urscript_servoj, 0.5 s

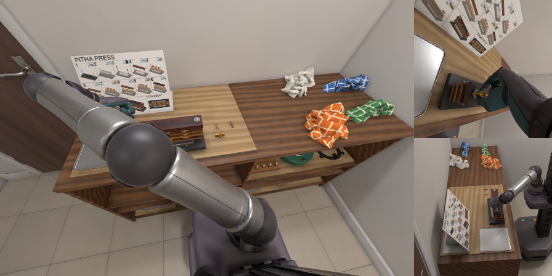R joints -67 43 -26 52 -21 97 61, 456 366 175, -24 -35 -90, 90 -44 -7, 4, tips 15 33 124, 15 61 126, 6 43 69, -10 41 61, -22 40 55. Torso joints 542. Base. Camera 15 143 599, 60 -11 -79, -17 -98 0
servoj([-1.1621, 0.7561, -0.4569, 0.9094, -0.3737, 1.6918, 1.0670])
rq_move(244)
set_thumb([0.015, 0.033, 0.124])
set_index([0.015, 0.061, 0.126])
set_middle([0.006, 0.043, 0.069])
set_ring([-0.010, 0.041, 0.061])
set_little([-0.022, 0.040, 0.055])
set_torso([0.542])
set_base([0.000, 0.000, 0.0000])

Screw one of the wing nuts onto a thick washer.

servoj([-1.1711, 0.7426, -0.4592, 0.9477, -0.3772, 1.6623, 1.0857])
rq_move(255)
set_thumb([0.015, 0.036, 0.123])
set_index([0.015, 0.058, 0.124])
set_little([-0.021, 0.040, 0.055])
set_base([0.000, 0.000, -0.0001])
